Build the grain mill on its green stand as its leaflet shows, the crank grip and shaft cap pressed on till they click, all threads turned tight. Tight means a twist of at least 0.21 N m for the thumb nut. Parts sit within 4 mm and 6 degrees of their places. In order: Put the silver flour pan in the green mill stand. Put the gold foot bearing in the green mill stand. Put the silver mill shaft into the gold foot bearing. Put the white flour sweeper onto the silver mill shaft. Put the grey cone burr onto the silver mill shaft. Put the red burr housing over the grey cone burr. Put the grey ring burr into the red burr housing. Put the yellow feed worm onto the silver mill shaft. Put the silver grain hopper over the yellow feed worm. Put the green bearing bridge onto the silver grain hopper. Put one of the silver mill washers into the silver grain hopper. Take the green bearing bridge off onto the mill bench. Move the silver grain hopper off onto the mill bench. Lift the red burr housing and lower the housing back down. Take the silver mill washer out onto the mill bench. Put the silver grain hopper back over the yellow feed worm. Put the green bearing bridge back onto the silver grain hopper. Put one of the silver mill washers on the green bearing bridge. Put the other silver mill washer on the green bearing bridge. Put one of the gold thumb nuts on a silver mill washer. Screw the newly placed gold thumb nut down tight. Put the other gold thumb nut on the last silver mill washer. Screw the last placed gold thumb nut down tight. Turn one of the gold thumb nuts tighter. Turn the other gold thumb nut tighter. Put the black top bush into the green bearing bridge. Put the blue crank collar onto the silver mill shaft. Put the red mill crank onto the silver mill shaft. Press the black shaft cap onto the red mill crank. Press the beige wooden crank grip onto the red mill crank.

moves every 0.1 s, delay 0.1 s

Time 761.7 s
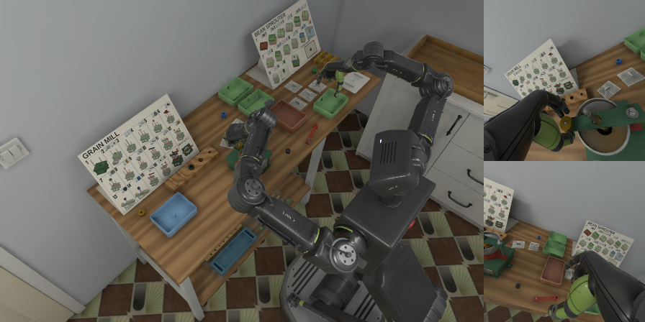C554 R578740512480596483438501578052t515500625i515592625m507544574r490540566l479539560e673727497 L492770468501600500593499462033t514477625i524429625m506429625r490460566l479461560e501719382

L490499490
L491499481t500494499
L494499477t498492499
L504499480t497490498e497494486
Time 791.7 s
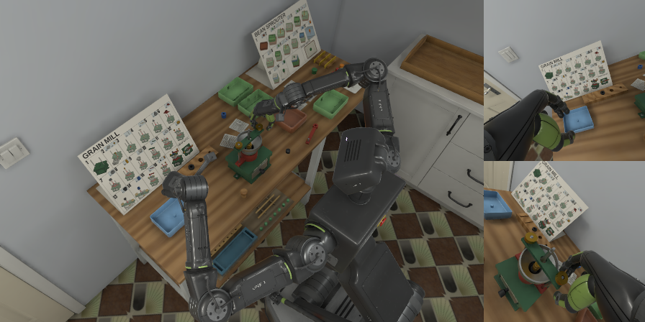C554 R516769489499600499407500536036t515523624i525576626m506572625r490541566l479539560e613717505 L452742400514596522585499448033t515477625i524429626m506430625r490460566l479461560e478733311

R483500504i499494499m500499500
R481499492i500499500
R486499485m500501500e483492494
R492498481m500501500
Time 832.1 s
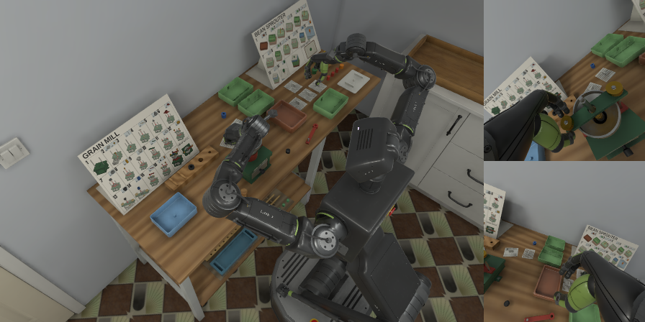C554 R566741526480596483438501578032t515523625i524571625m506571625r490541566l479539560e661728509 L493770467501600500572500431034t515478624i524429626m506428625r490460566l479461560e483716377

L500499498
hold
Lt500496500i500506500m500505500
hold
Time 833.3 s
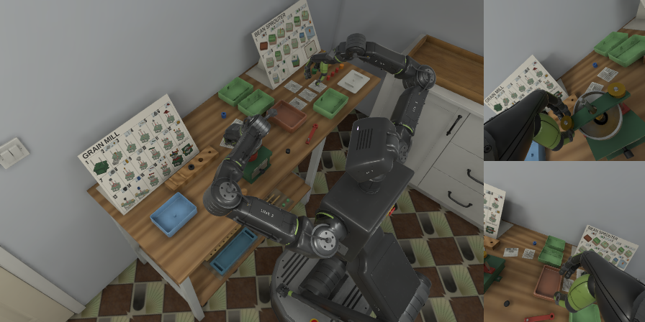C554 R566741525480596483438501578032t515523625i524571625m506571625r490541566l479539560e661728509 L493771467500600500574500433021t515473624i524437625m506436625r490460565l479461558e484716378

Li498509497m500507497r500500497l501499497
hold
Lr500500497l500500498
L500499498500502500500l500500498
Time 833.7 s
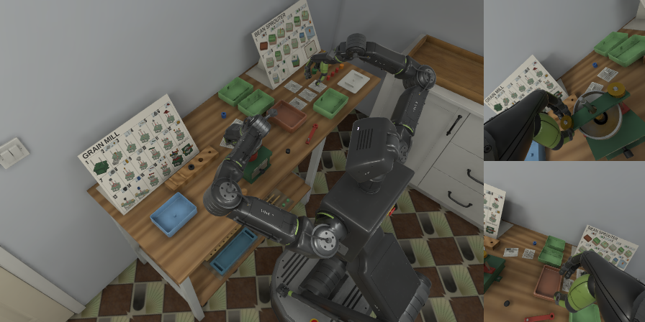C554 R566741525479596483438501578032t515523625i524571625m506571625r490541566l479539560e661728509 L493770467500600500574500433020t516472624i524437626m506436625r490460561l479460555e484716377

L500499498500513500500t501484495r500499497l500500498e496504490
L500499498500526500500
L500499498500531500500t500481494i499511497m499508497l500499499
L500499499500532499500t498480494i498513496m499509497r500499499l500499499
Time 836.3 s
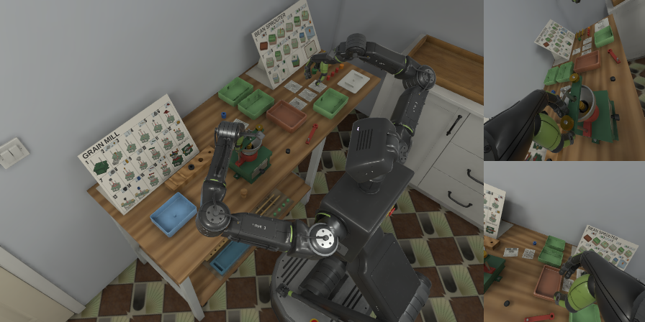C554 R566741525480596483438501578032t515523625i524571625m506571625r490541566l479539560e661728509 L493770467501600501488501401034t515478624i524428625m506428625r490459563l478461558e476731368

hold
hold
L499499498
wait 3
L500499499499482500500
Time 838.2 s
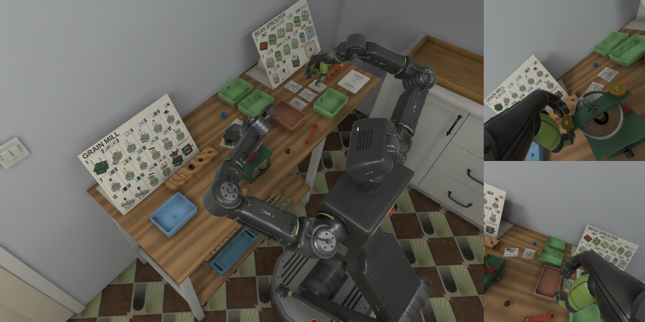C554 R566741525480596483438501578032t515523625i524571625m506571625r490541566l479539560e661728509 L493770467500600500574500433034t515477624i524429625m506428625r490459566l479461559e484715377

L501499499
L501499499
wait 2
Lt500496500i500504500m501504500
hold
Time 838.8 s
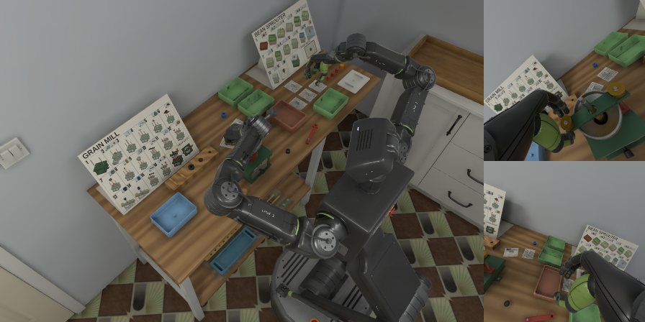C554 R566741525480596483438501578032t515523625i524571625m506571625r490541566l479539560e661728509 L493770467500600500574500433034t515477624i524429625m506428625r490459566l479461559e484715377

Li500504500m500504500
Lt500497500i500504500m500504500
Lt500502500i500504500m500504500
Lt500502500i500504500m500504500
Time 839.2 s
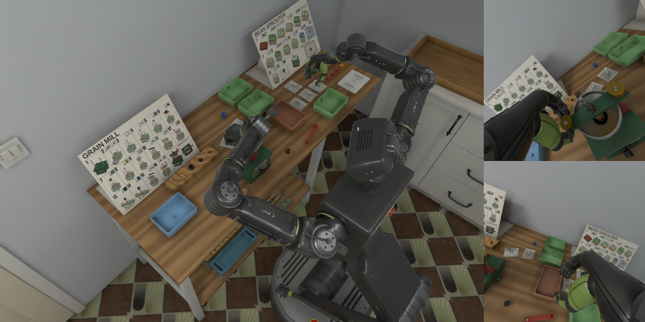C554 R566741525480596483438501578032t515523625i524571625m506571625r490541566l479539560e661728509 L493771467500600500574500433026t515474624i524434625m506433625r490459566l479461559e484715377

Li500499500m500504500
Lm500504500
Lt500496500i500502500m500501500
Lt501489498i499507499m500504498r500500498l500500498
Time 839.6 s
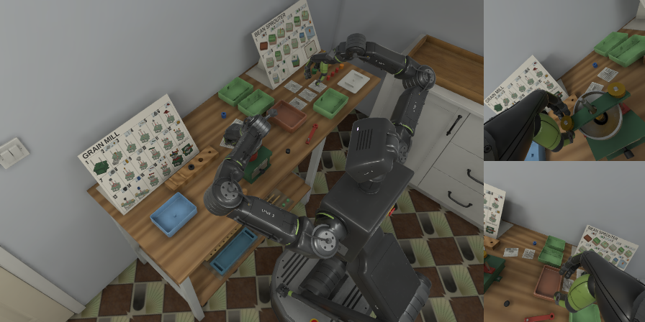C554 R566741525480596483438501578032t515523625i524571625m506571625r490541566l479539560e661728509 L493770467500600500574500433025t515476624i524435625m507437625r490459566l479461559e484715377

Lr500500497
Lt501489497i499506498m499505497r500500497l501500497
Lt501487497i499507498m499506498r500500497
Lt501486496i499508497m499507497r500500497l501499498
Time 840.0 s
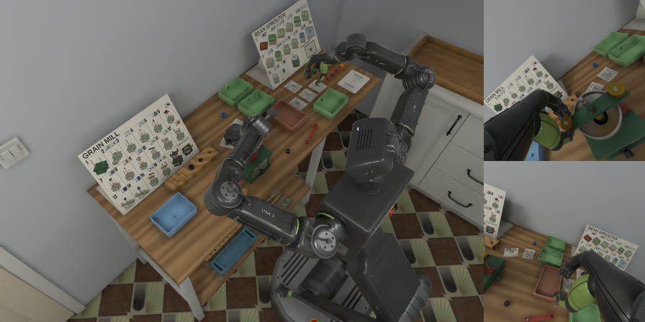C554 R566741525480596483438501578032t515523625i524571625m506571625r490541566l479539560e661728509 L493771467500600500574500433021t515473624i524437625m506437625r490460563l479461557e484715377

Lt502485496i499509497r500500497l500500498
Lm500508497r500500497l500500498
Ll500500498
Lm500507498r500499497l500499498
hold
L500498498
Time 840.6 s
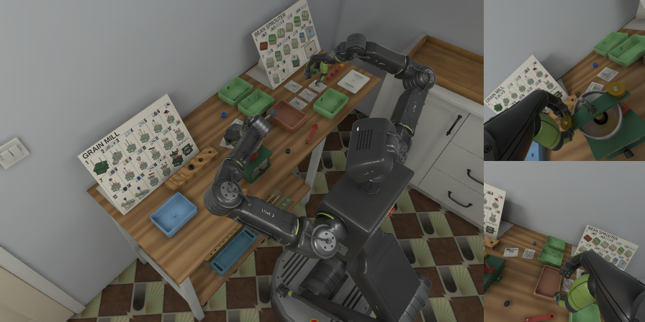C554 R566741525480596483438501578032t515523625i524571625m506571625r490541566l479539560e661728509 L493771467500600500574500433020t515473624i524437625m506438625r490459558l479460553e484715377

Lr500499499l500499499
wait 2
L500498498500513499500r499499499l500499499
L500499498500527499500e490511482
L500499498500532500500t501484496i498510497m500507497
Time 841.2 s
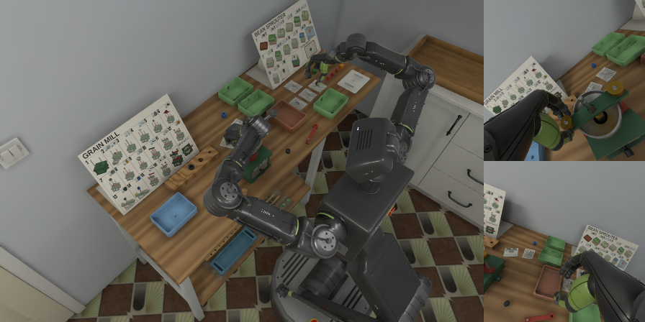C554 R566741526479596483438501578032t515523625i524571625m506571625r490541566l479539560e661728509 L493770467500600500569500428020t516473624i524437625m506438625r490458556l478458551e483717376

L501498499501532500500t499482495i498512497m500507497
L502499499501532500500t497481494i498515496m500507497
L502499499500532500500t495480493i498516495
L503498499500533499500
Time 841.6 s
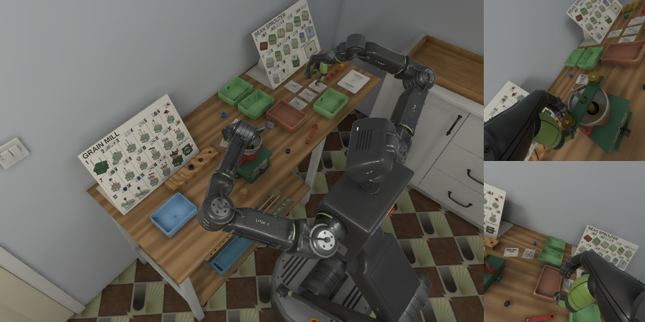C554 R566741525480596483438501578032t515523625i524571625m506571625r490541566l479539560e661728509 L492770467500600500534500406019t520471624i523435626m506440624r490457556l478458551e479723369

L503498499500531499500t492481494
L503498499501520500500e498508502
hold
Lt490481493m501504498
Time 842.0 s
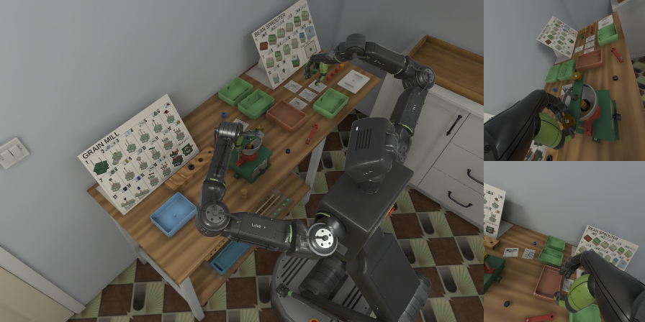C554 R566741525480596483438501578032t515523625i524571625m506571625r490541566l479539560e661728509 L492771467500600500490500401018t521471624i523435626m505441624r490457556l478458551e477730368

hold
Lt492486495i499513496m501503498
Lt497495499i500504499m500501500
Lt500501500i500499500m500499500
Lt500503500i499497500m500497500
Lt500505500i499495500m500495500
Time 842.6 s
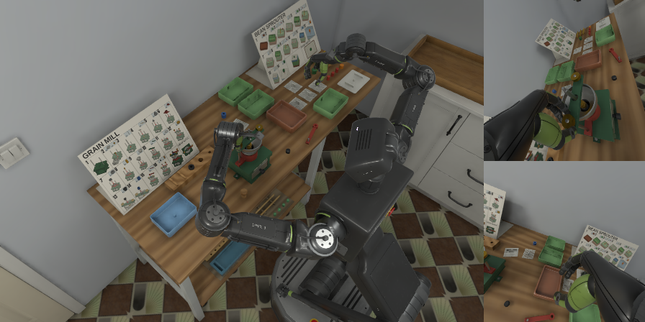C554 R566741525480596483438501578032t515523625i524571625m506571625r490541566l479539560e661728509 L492770467500600501489501401021t522473624i524433626m505440624r490457556l478458551e477729368

Lt496507500i500494499m501489500r500500503l501502503
Lt495503500i500496499m501489500r500501503l501503504
Lt495501500i500499499m501493500r500502507l500501503
Li500501500m501499501r500501503l500501502
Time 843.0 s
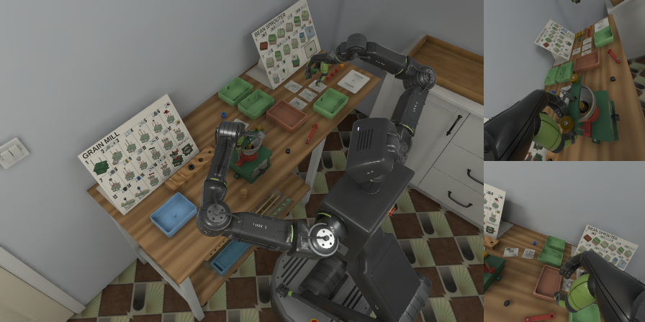C554 R566741525479596483438500578032t515523625i524571625m506571625r490541566l479539560e661728509 L493770467500600501488501401035t518478624i523428625m505428625r490458559l478460554e477729368

Lr500500502l500500502
Lt499500500r500500502
Ll501500502
Lr500500502
L500498498t500503500i500497500m500497500r500500502l500500502
L500493498r500500502l500500502
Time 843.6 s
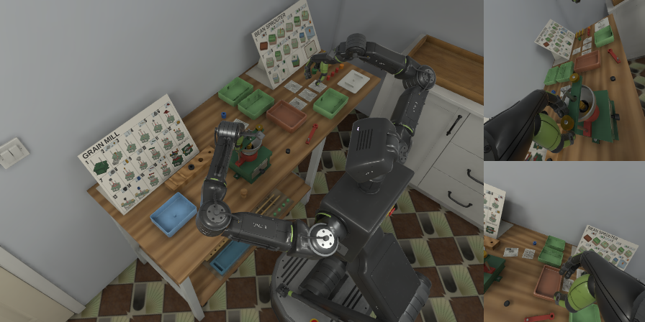C554 R566741525480596483438501578032t515523625i524571625m506571625r490541566l479539560e661728509 L493770467500600500488500401034t515478624i523429625m506429625r490459564l479460557e477729368

L501485499
L503476501500497500500
L505468503500493500500
L508462507500489500500
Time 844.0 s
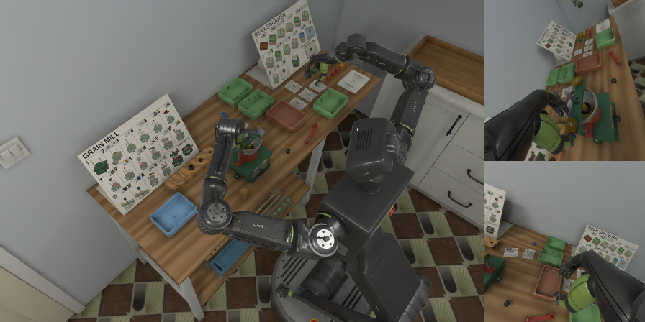C554 R566741525480596483438501578032t515523625i524571625m506571625r490541566l479539560e661728509 L493765467500600500490500401040t515481624i523426625m506426625r490459566l478461559e478727369

L511461510500486500500e514471514
L513467512500483500500e517470516
L513476513500482500500e517474517
L512486513500481500500
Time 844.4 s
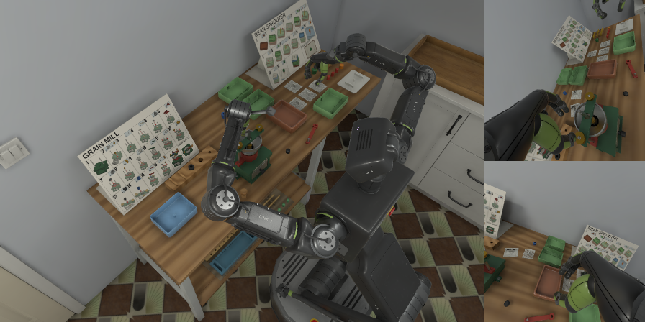C554 R566741525479596483438500578032t515523625i524571625m506571625r490541566l479539560e661728509 L498749472501600500510500401040t515481624i523426625m506426625r490459566l478461559e483716374

L513493513500481500500
L513498513500482500500
L513500513500482500500
L513505513500481501500
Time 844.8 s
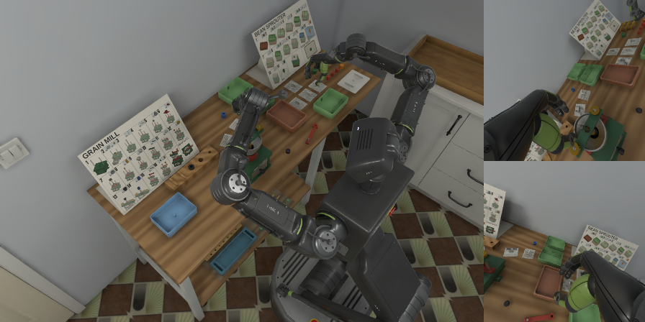C554 R566741525480596483438501578032t515523625i524571625m506571625r490541566l479539560e661728509 L503745478501600500537499407040t515481624i523426625m506426625r490459566l478461559e490708382

L513512513500481501500
L513523513501482500500e518494523
L512531512501483500500
L510532510500485500500
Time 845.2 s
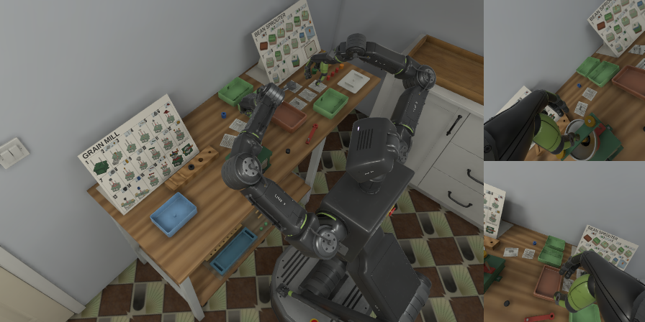C554 R566741525480596483438501578032t515523625i524571625m506571625r490541566l479539560e661728509 L509752485501600500562500421040t515481624i523426625m506426625r490459566l478461559e498704392

L508527508500488500500
L505515504
hold
L500500497500500500500
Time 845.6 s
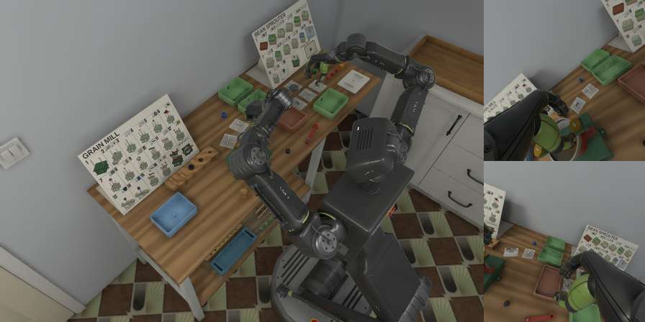C554 R566741526480596483438501578032t515523625i524571625m506571625r490541566l479539560e661728509 L512762489501600500574499433040t515481624i523426625m506426625r490459566l478461559e502705400

hold
hold
L501504499
L501509499
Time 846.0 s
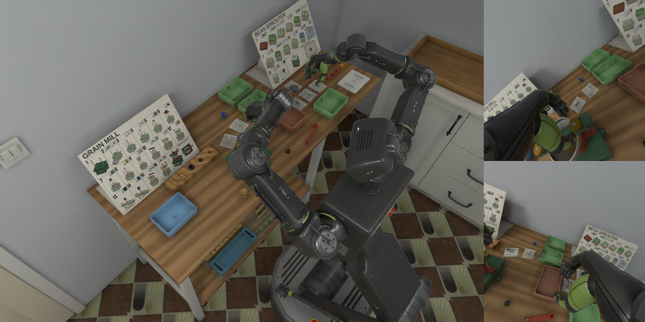C554 R566741525480596483438500578032t515523625i524571625m506571625r490541566l479539560e661728509 L512763488501600500574500433040t515481624i523426625m506426625r490459566l478461559e502705400

L501512499
L501512499
L501510499
L500507499
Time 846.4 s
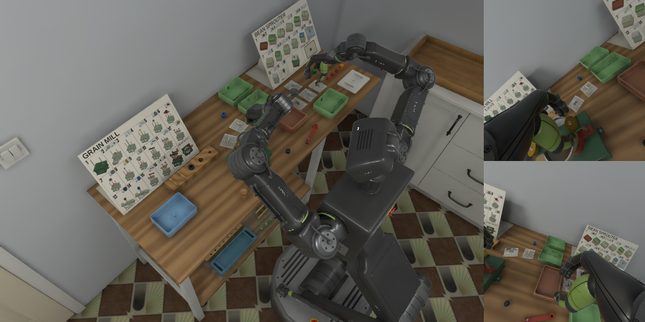C554 R566741525480596483438501578032t515523625i524571625m506571625r490541566l479539560e661728509 L513768489501600500574499433040t515481624i523426625m506426625r490459566l478461559e501707401

L500504498
L500501498
hold
hold
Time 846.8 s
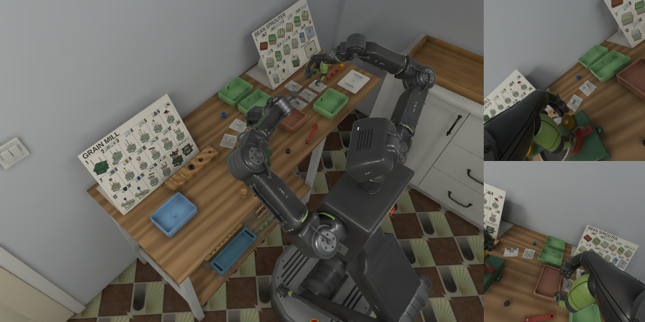C554 R566741525480596483438501578032t515523625i524571625m506571625r490541566l479539560e661728509 L513770489501600500574499433040t515481624i523426625m506426625r490459566l478461559e501708401

Lt500495500i500505500m500505500
L500498499
Li500505500m500505500
Lt500496500i500505500m500506500
Li500505500m500505500
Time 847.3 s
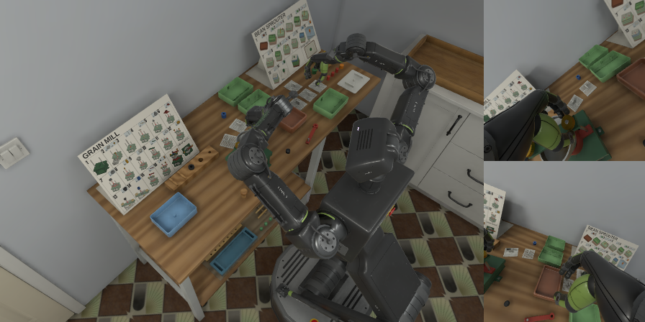C554 R566741525480596483438501578032t515523625i524571625m506571625r490541566l479539560e661728509 L513770489501600500574499433030t516476624i523431625m506431626r490459566l478461559e501708401

Lt499497500i500505500m500506500
Lt499497500i500505500m500506500
Lt500501500i500501500m500506500
Lt500497499i500503499m500502499
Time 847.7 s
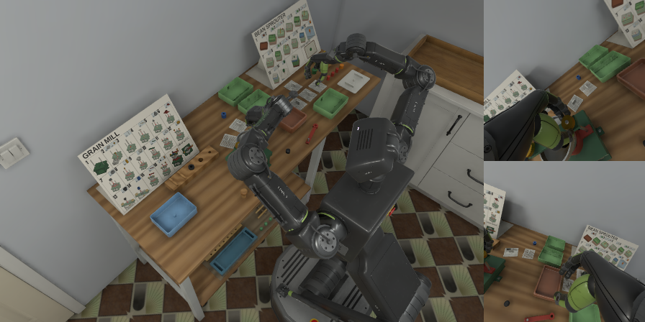C554 R566741525480596483438501578032t515523625i524571625m506571625r490541566l479539560e661728509 L513770489501600500574499433022t515474624i524436626m506438626r490459566l478461559e501708401

Lt501487497i499507498m500505497r500500498l501500499
Lt502479494i499510497m499508495r500500497l501500497
Lt502484496i499508498m499507497
Li499509497m500507497r500500497l501500498
Lr500500497l501499498
Ll500499498
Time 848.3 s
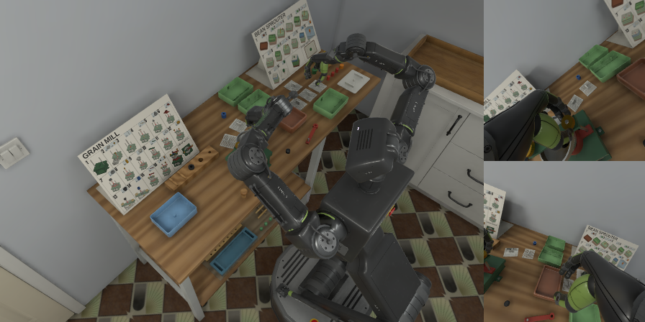C554 R566741525480596483438501578032t515523625i524571625m506571625r490541566l479539560e661728509 L513770489501600500574499433019t515472624i524436626m506439625r490459563l479461556e501708401

Lr500500497l500500498
Ll500500498
L501499499500507500500e498499497
L501499499500520500500r500499498l500499498
L501499499501529500500t502482495i498510497m499508497r500499498
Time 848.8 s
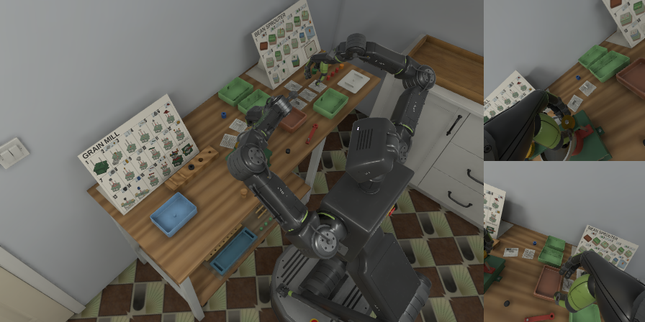C554 R566741525480596483438501578032t515523625i524571625m506571625r490541566l479539560e661728509 L513770489500600500572499430019t515472624i524436625m507439625r490459559l479460553e500708401

L501499499501532499500t500480494i498512497m499508497
L502499499500532499500t498478493i498514496m500508497r500499499l500499499e481517487
L503499499500533500500t496479493m500507497
L503499499501533500500t495479493i498516495r500499499
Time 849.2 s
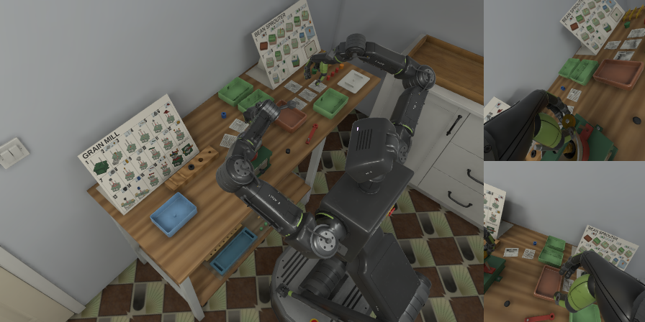C554 R566741525480596483438501578032t515523625i524571625m506571625r490541566l479539560e661728509 L512770489501600500535499406018t520471624i523435626m506441625r490458557l478459551e492714394

L503499498501533499500
L503499498500526499500
L503499498500514500500t494479493m500506497
hold
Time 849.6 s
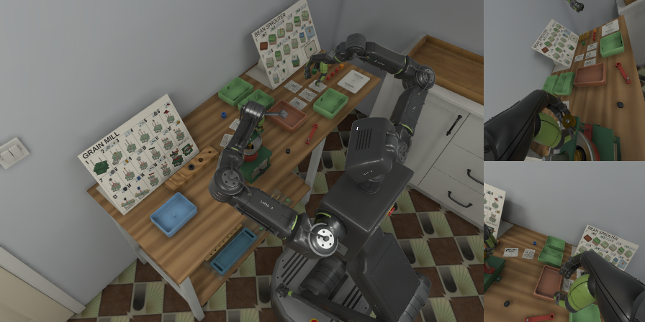C554 R566741526480596483438501578032t515523625i524571625m506571625r490541566l479539560e661728509 L512770489501600500495500400018t520471624i523434626m506442625r490458556l478458551e486724392

Lt492479493r499499500
hold
Lt496489497i499508498m501503499
Lt501500500i499500500m500501500r501501500
Lt501502500i499498500m500498500
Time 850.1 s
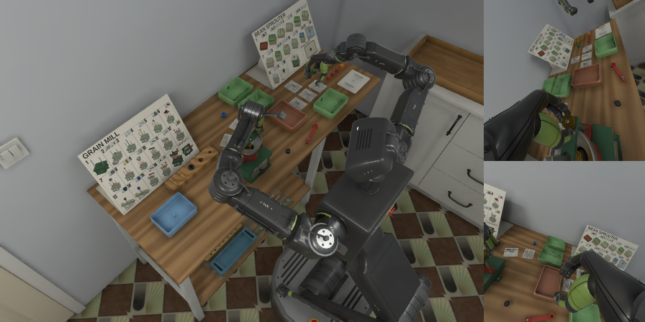C554 R566741525479596483438500578032t515523625i524571625m506571625r490541566l479539560e661728509 L512770489500600500488500401018t519471624i524434626m505442625r490457556l478458551e485724392

Lt500504500i499496500m500496500
Lt498507500i500494499m500488500r500501502l500501501
Lt496506500i501496499m501488500l501503503
L501499498t496502500i501499499m502489499r499501506l500501504
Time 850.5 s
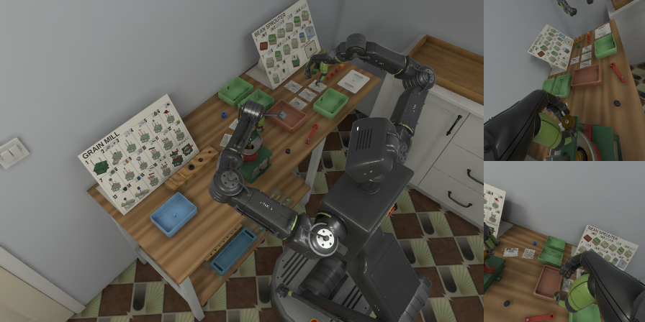C554 R566741525480596483438501578032t515523625i524571625m506571625r490541566l479539560e661728509 L513770489500600500488500401028t520476624i523429626m505435625r491458557l478458551e485724392

Lt497500500m501497500r500501504l500501503
Lt498499500i500501500m501501500l500499504
Lr500500502l501501504
Ll501501504
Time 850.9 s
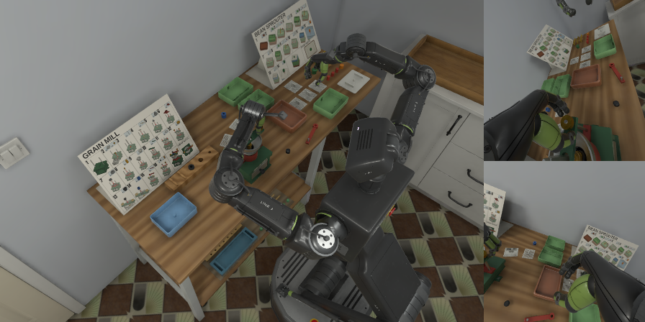C554 R566741525480596483438501578032t515523625i524571625m506571625r490541566l479539560e661728509 L513770489500600500487500401035t516478624i524428625m506427625r490460562l478460556e485724392

Lr500500502
Lr500500502
L500499498500490500500r500500502e505489500
L500499498500473500500r500500502
